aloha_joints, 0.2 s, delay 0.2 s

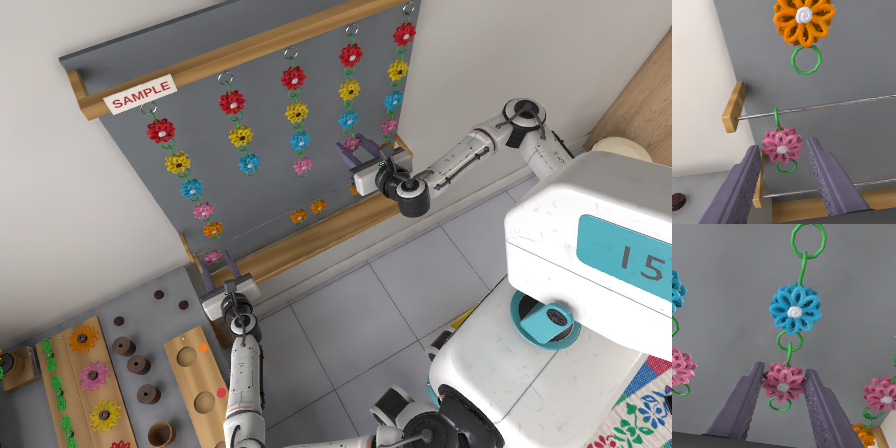R joints 90 27 -92 114 22 -100 -84, 602 -126 361, 90 -23 -38, -25 -97 0, 45. L joints 55 50 -84 82 -17 -19 -85, 696 266 130, 90 -22 -38, -24 -97 0, 52. Torso joints 322. Base. Camera 144 354 1190, 34 -33 -88, -69 -73 0
[0.968, 0.871, -1.458, 1.432, -0.297, -0.338, -1.482, 0.41, 1.568, 0.474, -1.607, 1.994, 0.380, -1.745, -1.464, 0.35, 0.322, 0.000, 0.000, 0.000]

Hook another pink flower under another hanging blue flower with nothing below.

[1.000, 0.820, -1.473, 1.354, -0.274, -0.311, -1.492, 0.41, 1.554, 0.479, -1.619, 1.950, 0.359, -1.693, -1.470, 0.34, 0.322, 0.000, 0.000, 0.000]
